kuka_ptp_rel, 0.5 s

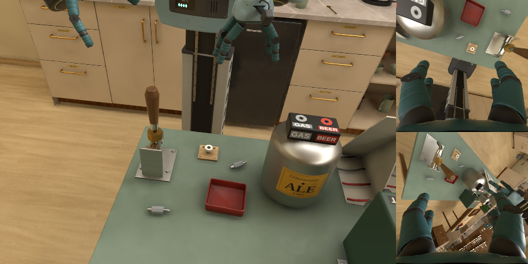R joints 83 31 -44 77 -75 100 101, 524 -87 1236, -3 67 -74, -64 56 53, 112, tips 19 -66 131, 19 66 131, -19 66 131, -19 -66 131. L joints 120 51 -97 108 -67 100 -8, 426 195 1159, 0 0 -100, 41 -91 0, 112, tips 19 66 131, 19 -66 131, -19 -66 131, -19 66 131. Torso joints 738. Camera 1074 231 1464, -74 -16 -65, -25 97 4

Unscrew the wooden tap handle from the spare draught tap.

R: PTP_REL {A1 12.66, A2 -15.51, A3 -23.61, A4 -10.83, A5 -6.20, A6 3.59, A7 2.54}
L: PTP_REL {A1 0.08, A2 -0.06, A3 -0.11, A4 -0.09, A5 0.04, A6 -0.03, A7 -0.06}
